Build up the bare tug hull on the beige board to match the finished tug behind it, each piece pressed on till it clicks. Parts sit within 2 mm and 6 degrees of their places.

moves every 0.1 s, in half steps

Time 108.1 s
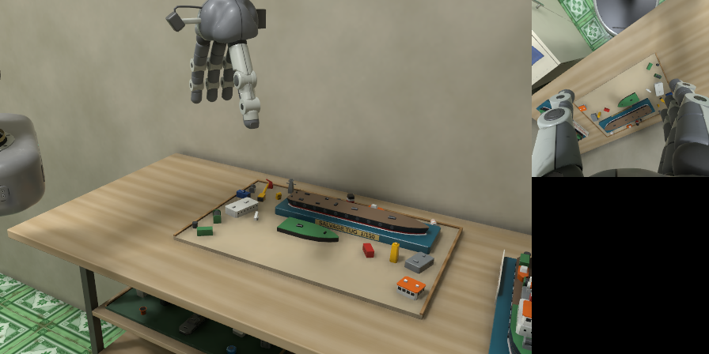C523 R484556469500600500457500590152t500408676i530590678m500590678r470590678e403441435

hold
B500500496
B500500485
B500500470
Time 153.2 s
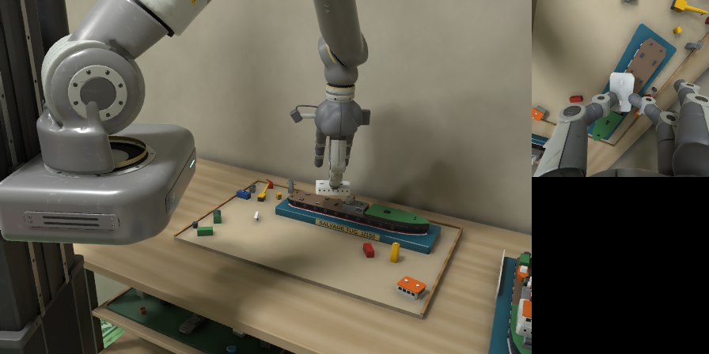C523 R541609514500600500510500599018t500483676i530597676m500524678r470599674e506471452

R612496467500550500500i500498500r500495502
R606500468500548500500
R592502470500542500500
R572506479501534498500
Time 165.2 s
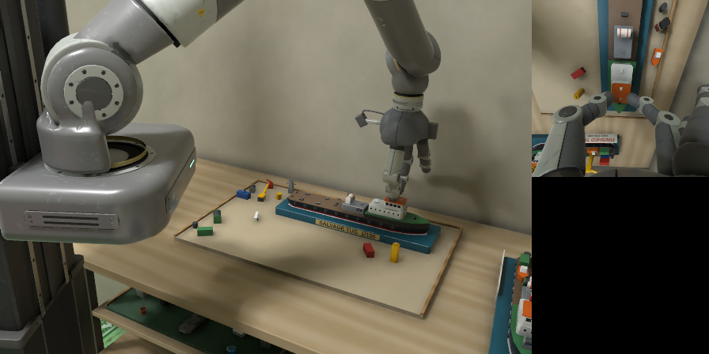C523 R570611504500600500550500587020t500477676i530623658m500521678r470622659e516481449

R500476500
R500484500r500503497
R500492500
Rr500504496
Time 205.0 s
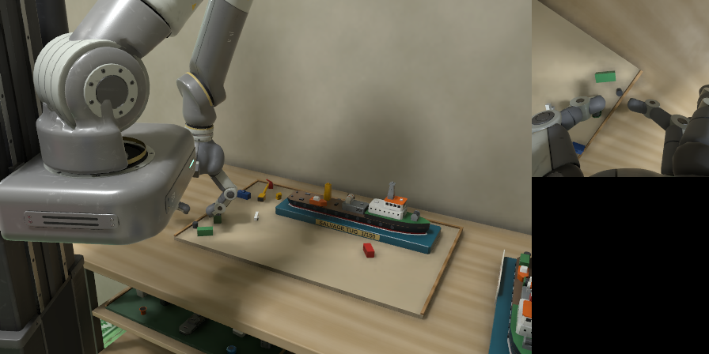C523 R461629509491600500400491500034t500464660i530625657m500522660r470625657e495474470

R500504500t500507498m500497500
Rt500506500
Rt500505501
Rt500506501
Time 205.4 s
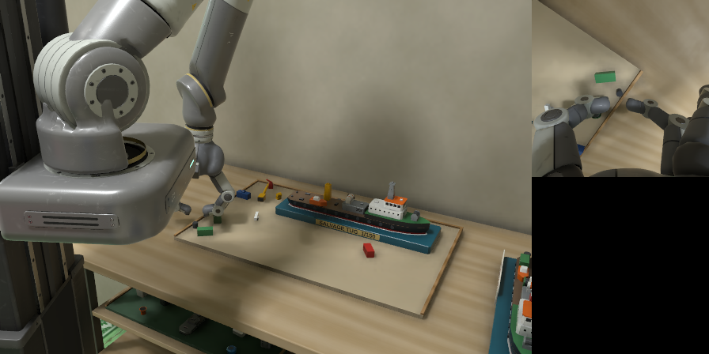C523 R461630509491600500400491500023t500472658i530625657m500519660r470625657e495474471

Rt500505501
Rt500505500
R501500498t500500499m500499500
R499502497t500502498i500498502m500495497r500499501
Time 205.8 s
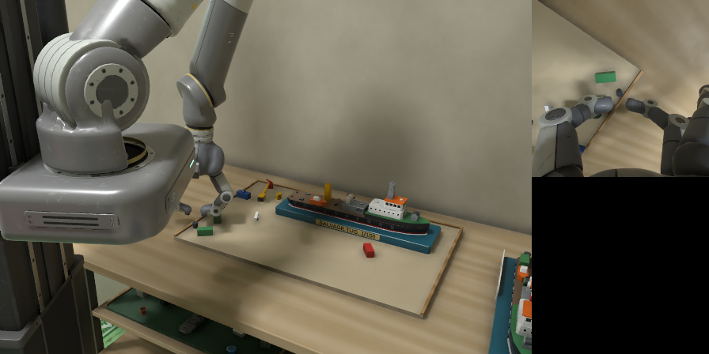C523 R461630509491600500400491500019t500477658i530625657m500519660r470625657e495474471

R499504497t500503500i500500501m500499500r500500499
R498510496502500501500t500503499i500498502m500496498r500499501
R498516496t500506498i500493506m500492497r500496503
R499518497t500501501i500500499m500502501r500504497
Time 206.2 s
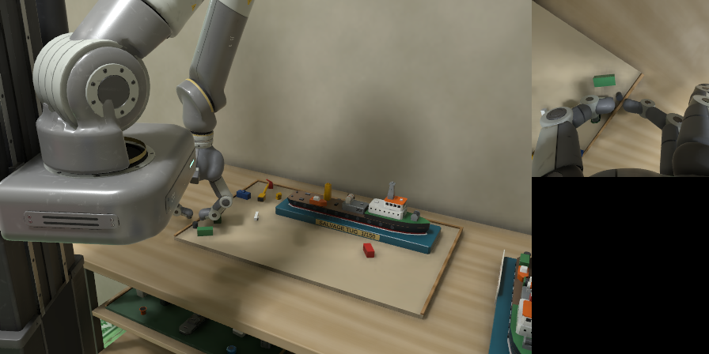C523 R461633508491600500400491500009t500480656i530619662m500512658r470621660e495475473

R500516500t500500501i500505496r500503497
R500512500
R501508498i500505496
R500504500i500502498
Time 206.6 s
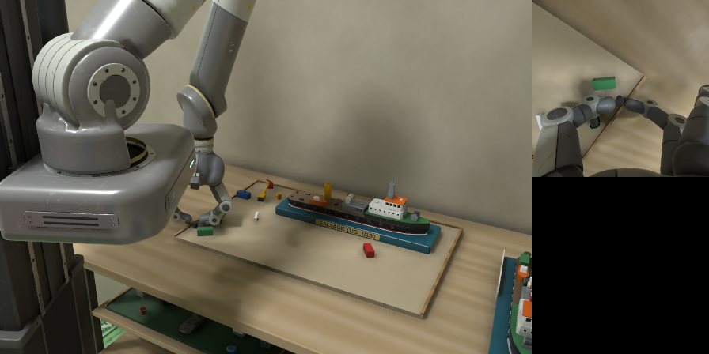C523 R461635508491600500400491500015t500479658i530625657m500518660r470624657e494477475

R499502502
R500502500
Ri500502498
Ri500503497
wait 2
Rt500505500i500502498m500495500
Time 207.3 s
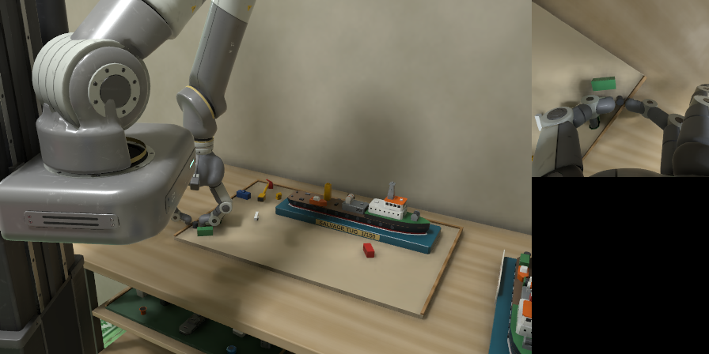C523 R461635508491600501400491500015t500479658i530622659m500518660r470624657e494477475

hold
Rt500505500m500495500
Rt500504500m500495500
Rt500504500m500495500
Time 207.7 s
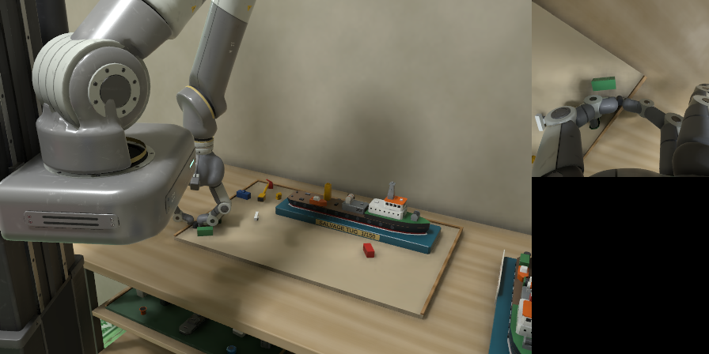C523 R461635508491600501400491500005t500484658i530621660m500513660r470624657e494477475

Rt500499500m500499500
Rt500501498i500502498m500495497r500498502
Ri500500499r500494505
R502490501t500503498i500499501m500494497r500493506
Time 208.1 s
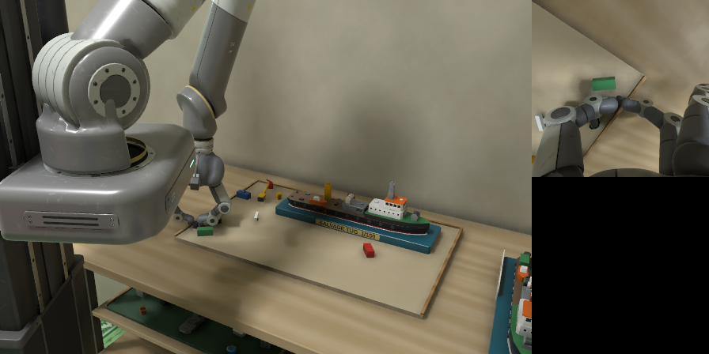C523 R461635508491600501400491500005t500484658i530620661m500512660r470623658e494477475

R506472502t500504498i500499500m500494497r500494505
R528460512502500501500t500505498i500500499m500493497r500494505
R563456528i500499501m500492496r500494504
R591460544t500505498i500493505
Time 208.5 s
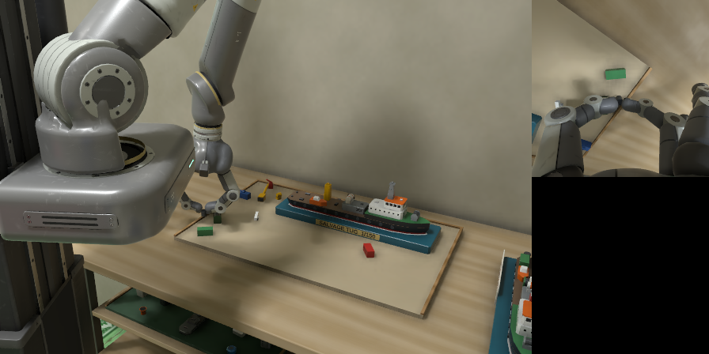C523 R468627511491600502400491500005t500484658i530618662m500512661r470615665e500474466

R605470551t500506497m500491495r500496503
R609480554i500495504m500490494r500495503
R610488555t500507497i500494504m500489494r500494504
R610492555
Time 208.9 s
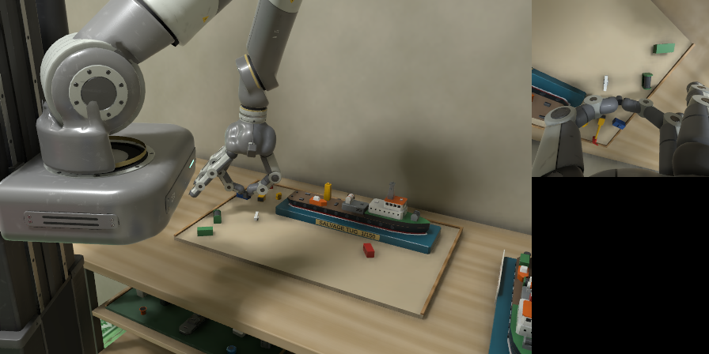C523 R491622523490599501401490500005t500484658i530612667m500512661r470609669e511480458

R609492554t500508496i500497502m500487493r500495503
R599494547i500497502m500486492r500495503
R583498539t500509495i500496502m500485491r500495503
R562502530r500495503
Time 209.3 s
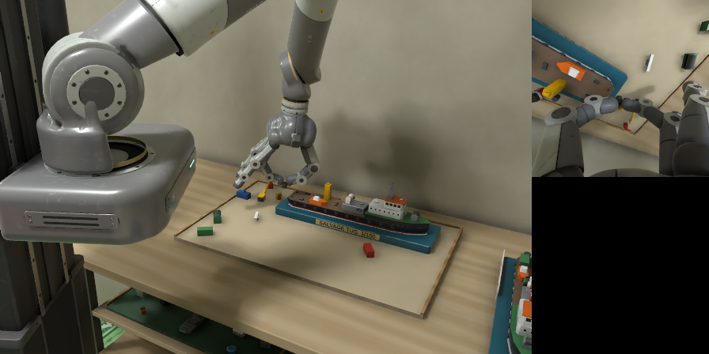C523 R513621534489599501401489500004t500484658i530607671m500512661r470604672e517489458

R542504521t500510494i500496502m500484490r500495502
R523508513i500494503m500483490r500496502
R508512506i500493503r500496502
R500512500
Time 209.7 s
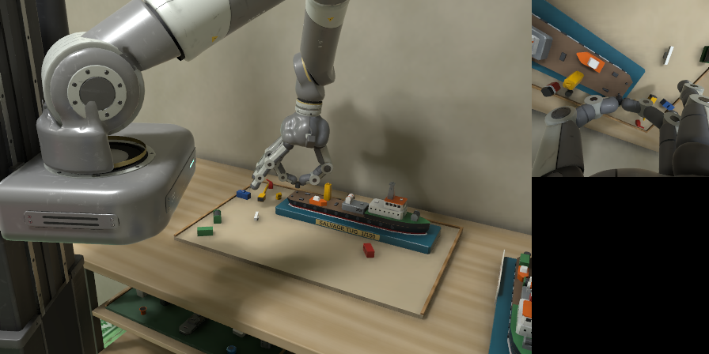C523 R519623537490599501401490500004t500484658i530600674m500512661r470598675e519493459

R498506499i500495502r500497501
R500502500
hold
hold
hold
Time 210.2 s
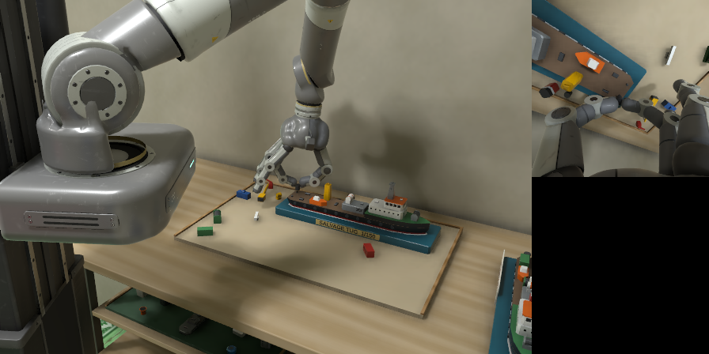C523 R519624537490600501400490500004t500484658i530595676m500512661r470595676e519493460

R497502498499498497500
R496506499499498494500
R497510501
R498510499
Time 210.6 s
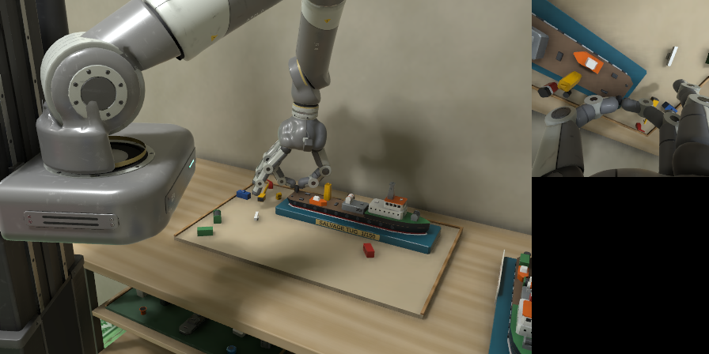C523 R518625537493600501400493499004t500484658i530595676m500512661r470595676e518493461

R500512500
R498512499
R498516499
R498520499
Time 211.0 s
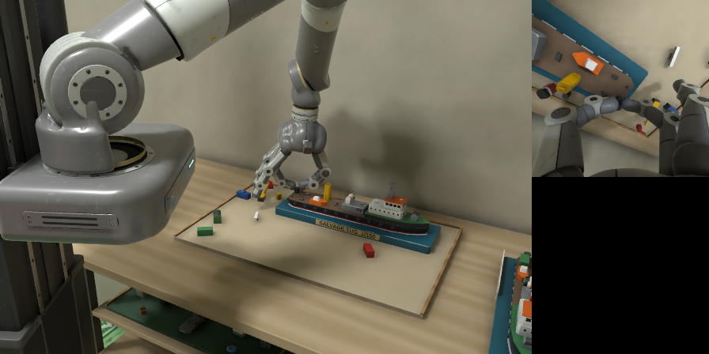C523 R519626537493600501400493499005t500484658i530595676m500512661r470595676e518493461

hold
hold
R498508499t500508497m500487494r500499500
R498498499t500503499m500495498r500499500
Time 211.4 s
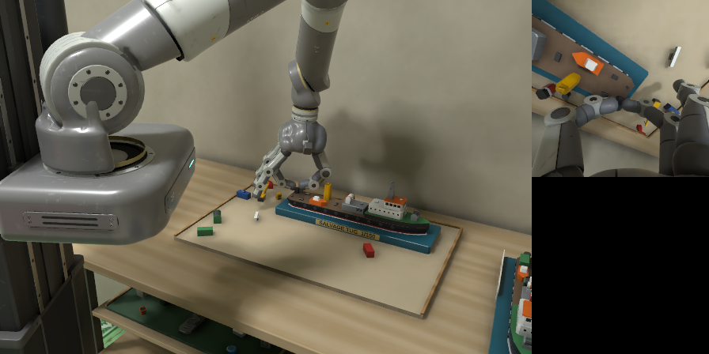C523 R519626537493600501400493499005t500484658i530595676m500512660r470595676e518493461

R498498499t500499500m500501500r500501500
R498498499t500498500m500502500r500501500
Rt500496500m500504500
R500494500t500496499m500504500
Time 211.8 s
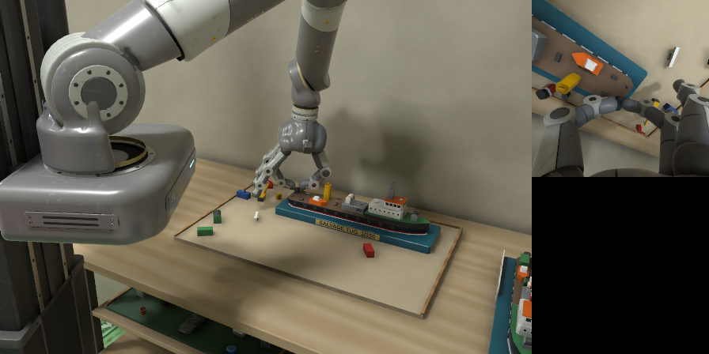C523 R518626537493600501400493499008t500482658i530595676m500514660r470596676e518493461

R500482500t500498499i500504498m500504500r500503498
R500468500i500515492r500515492
R500452500i500517491r500520488
R500444500t500500501i500516490r500519488
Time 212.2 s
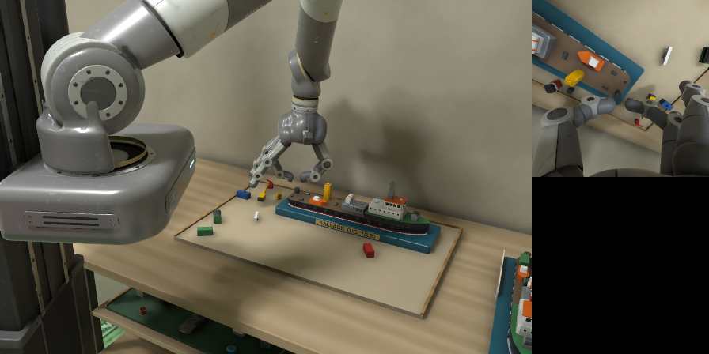C523 R518619537493600501400493499014t500480657i530607670m500517660r470607670e516489459

R500458500t500500501i500514490r500514490
R500478500i500513490r500510493
Ri500509493r500507494
Ri500505496
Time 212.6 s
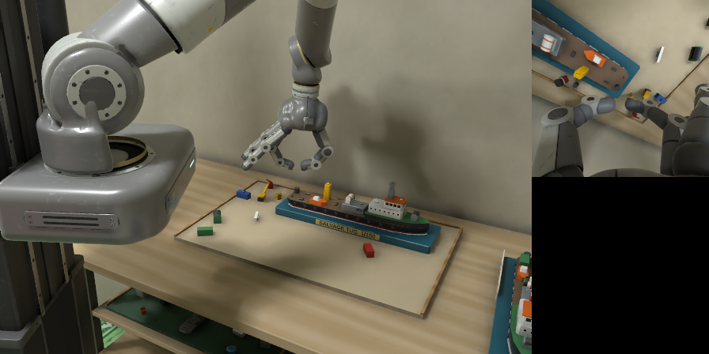C523 R518613537493600501400493499014t500480658i530621660m500517660r470622659e515485457

Ri500502498r500501499
Rr500505496
Ri500501499r500505496
Rt500492508m500508507r500502498
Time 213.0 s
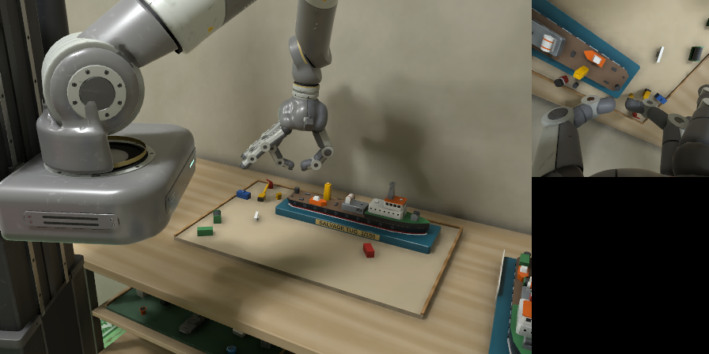C523 R518613537493600501400493499014t500480658i530624657m500517660r470624658e515485457

Rt500472518m500531518
Rt500445521m500550520r500501499
Rt500440512m500558511
Rt500450502m500541502
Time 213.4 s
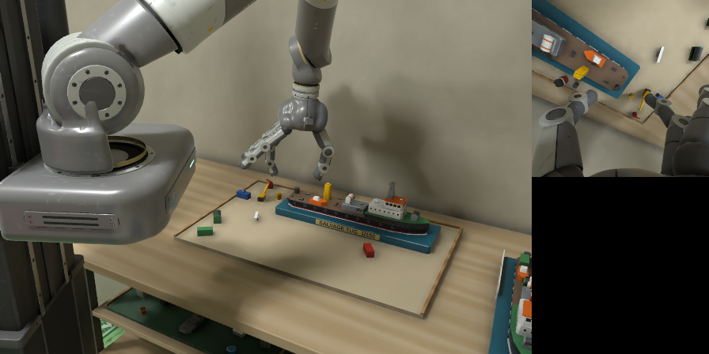C523 R518613537493600501400493499103t500437680i530625657m500563681r470622659e515485458

Rt500471496m500527497
Rt500486496
hold
Rt500502499m500497499
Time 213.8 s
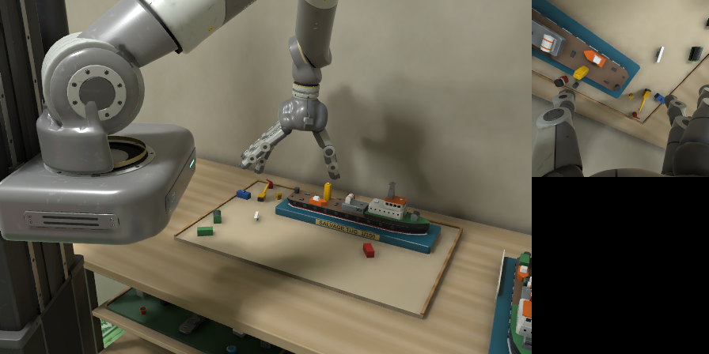C523 R518613537493600501400493499152t500409676i530625657m500590678r470623658e515485458

R494498501498494499500t500511500m500488500
R488500504497488498500e500504507
R476500510497482498500t500511499m500490499
R467502514497474498500t500508499m500490499
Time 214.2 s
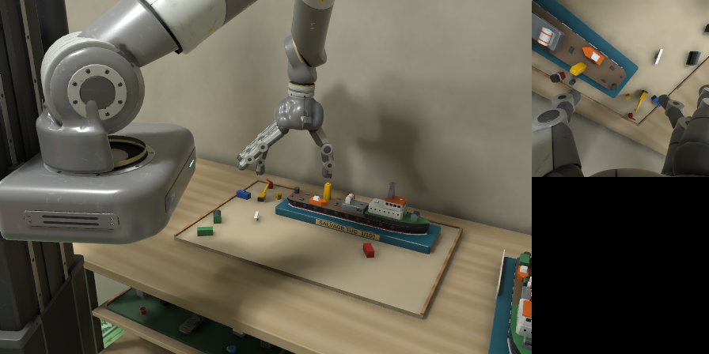C523 R516613538494600498401494491135t500419677i530625657m500578679r470623658e515486459

R457504517493464496500t500507499m500489499
R449504519492456494500t500506500m500488500
R445506521492454494500t500506500m500487500
R444510523493452493500t500507500m500487500
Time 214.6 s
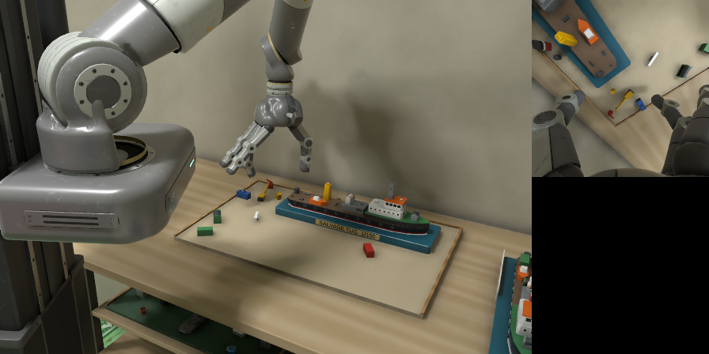C523 R505614542499600492408496460113t500427676i530625657m500564678r470623658e510487468

R444514523494452491500t500508500m500488500
R446516519496456492500t500509499m500487500
R453516516494462494500t500509500m500488501
R459518514496466495500t500509500m500488500
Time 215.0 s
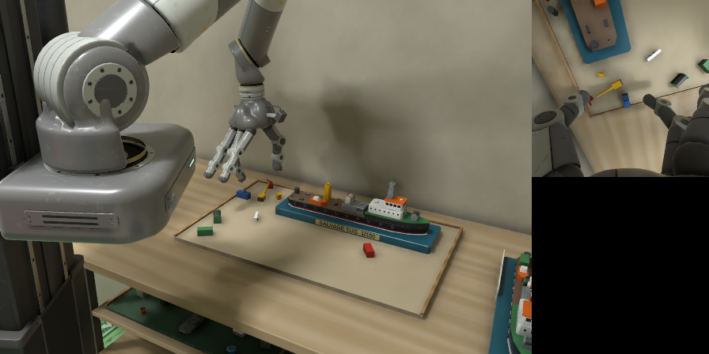C523 R494618546508599489427498432089t500436676i530625657m500549678r470623658e503489478

R467520514499472494500t500510500m500488500
R472520510499478494500t500510500m500488500
R478520507499482497500t500510500m500488500
R487520506499488497500t500510500m500488500
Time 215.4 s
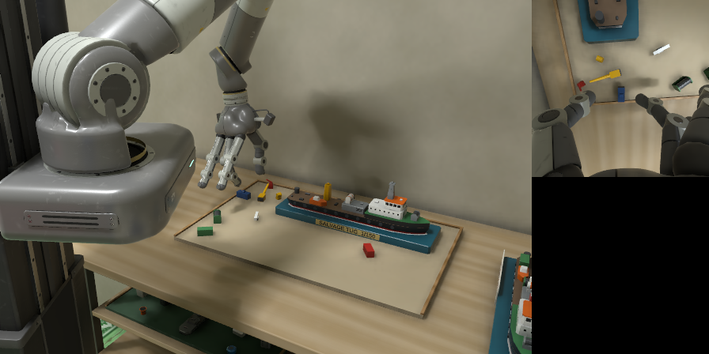C523 R487623549513599490441499419065t500446676i530625657m500535678r470623658e499491483

R493518503501492498500t500512500m500488500
R494514501t500512500m500495500
R496510499500498500500t500512500m500495500
R497508501t500512500m500497500
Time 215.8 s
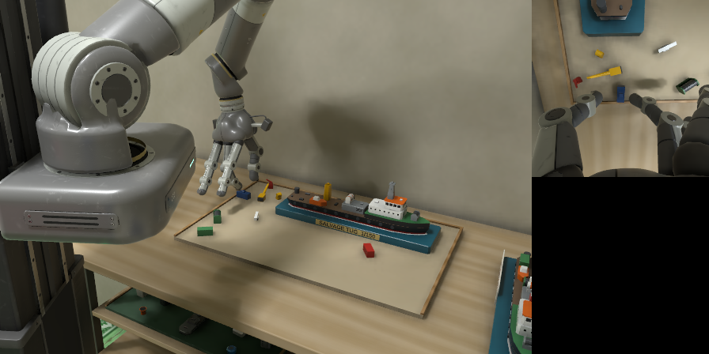C523 R486626549515598490445500417043t500458676i530625657m500525678r470623658e498493485

R500506500t500512500
R500504500t500513500
Rt500502499m500497499r500501499
Rt500505498i500496504m500490497r500499501
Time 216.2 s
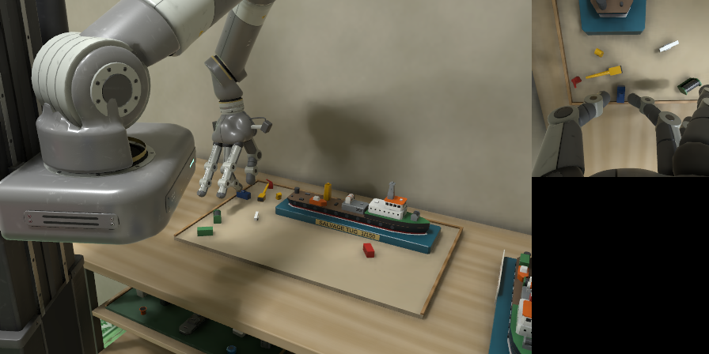C523 R486627549515598490445500417028t500471676i530625657m500522678r470623658e498493486

R501500498t500502500i500500501m500499500r500501498
Rt500508499i500497502m500493498r500500499
Rt500501501i500501499m500505502r500503497
Rt500501500m500501500r500504497
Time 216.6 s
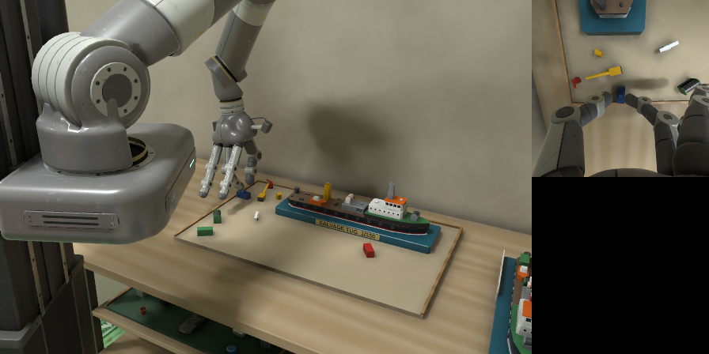C523 R486627549515598490445500417019t500475675i530620661m500517677r470619662e498493486

R500498500t500501501i500503497m500506502
R500486500i500505496r500505496
R500474500r500502498
R498476499m500501500
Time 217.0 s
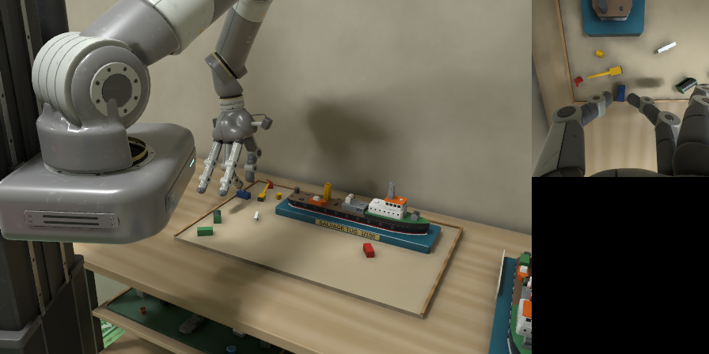C523 R486624549514598490445500417023t500475676i530622660m500522678r470625657e498491485

R498484499
R500492500r500502498
Rr500503497
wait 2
Rt500496501i500501499m500504501r500502498
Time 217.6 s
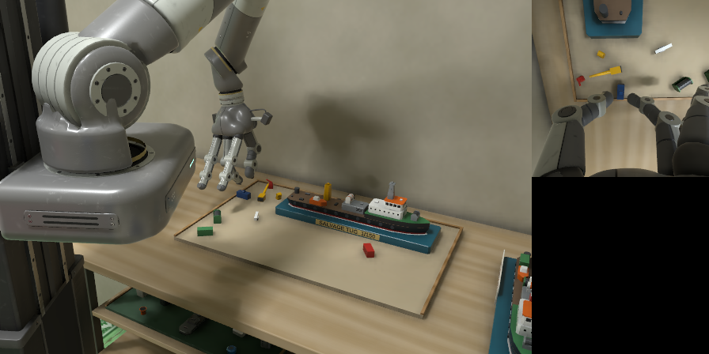C523 R486622549514598490445500417023t500476676i530623658m500522678r470622659e498490484

Rt500484504i500493505m500519504r500496503
Rt500456506i500486510m500544505r500484511
Rt500441501i500477515m500551502r500475516
Rt500448497i500476512m500542498r500480511
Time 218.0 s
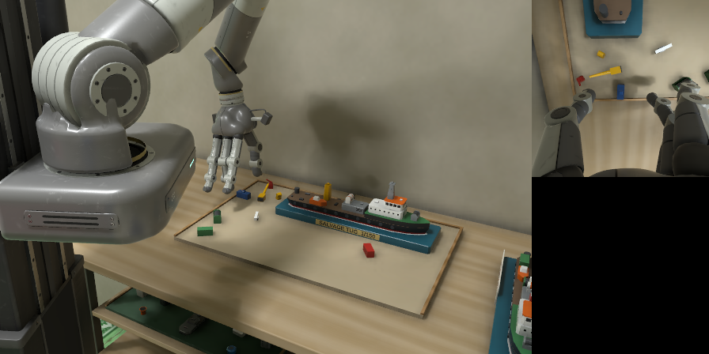C523 R486622549515598490445500417110t500433682i530601674m500566684r470600675e498490484

Rt500467494m500527495
Rm500518496
Rt500491497m500512497r500497500
Rt500493497i500501500
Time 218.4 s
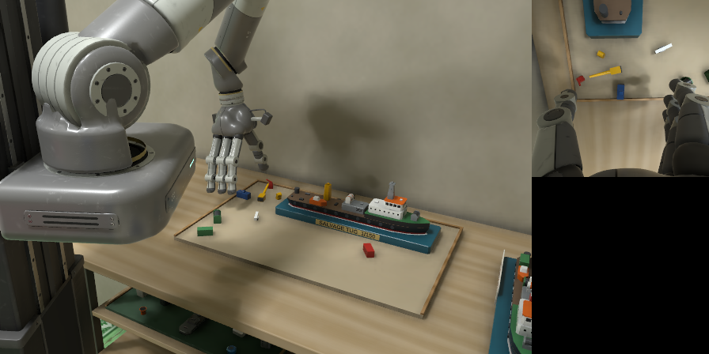C523 R486622549515598490445500417152t500410677i530590678m500590679r470593677e498490484

Rt500504498i500492500m500492499r500489501
R497500498502500501500t500510499i500487500m500489499r500487500
R492500497502500504500t500511500m500490500r500488500
R491500496504502505500t500510499i500489499m500490499r500489499
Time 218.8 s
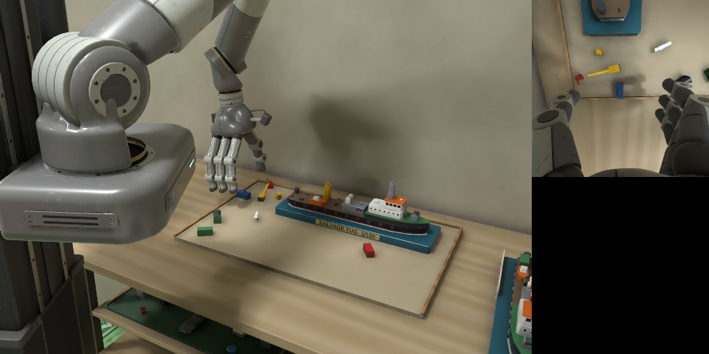C523 R485622549513599491444500417137t500419676i530578678m500579678r470578678e498490483

R488500497506502506500t500508500i500488500m500489500r500488500
R484500494506502509500t500507500i500488500m500489500r500488500
R484500494506502509500t500507500i500487500m500488500r500488500e522504481
R487502494506502509500t500507500i500488500m500488500r500488500e519504482
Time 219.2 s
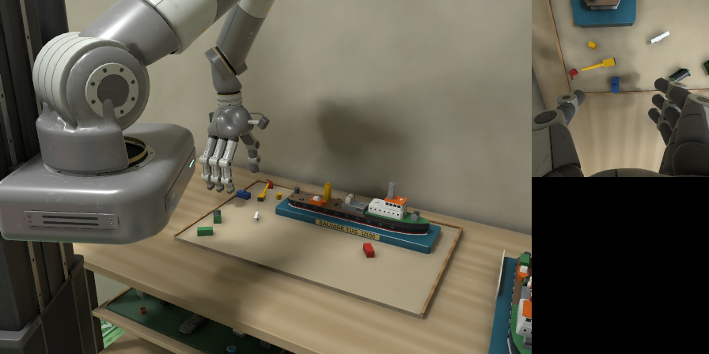C523 R482622548507600496443500418115t500427676i530563678m500565678r470564678e502490480

R489502495504502508500t500507500i500488500m500489500r500488500e514502486
R491502496504502505500t500508499i500488500m500488500r500488500
R492502497504502505500t500509499i500488500m500488500r500488500
R492502497504502505500t500510500i500488500m500488500r500488500
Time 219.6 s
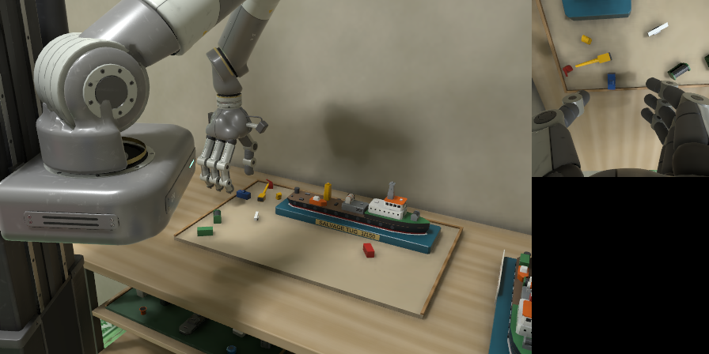C523 R480623547503600499442500419092t500436676i530549678m500551678r470550678e504490478

R494502498t500511500i500488500m500488500r500488500
R495502497501500503500t500511500i500488500m500488500r500488500
R497504498501500503500t500511500i500488500m500488500r500488500
Rt500511500i500488500m500488500r500488500
